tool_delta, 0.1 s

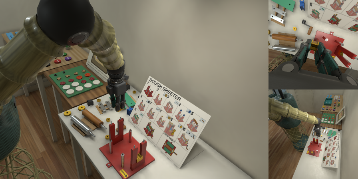R -56 682 830, 4 100 4, 62 1 -79, 23. Base. Camera 913, 2 58 82, 100 -3 0

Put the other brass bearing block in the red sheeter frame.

R466526497500499500488 B500500500
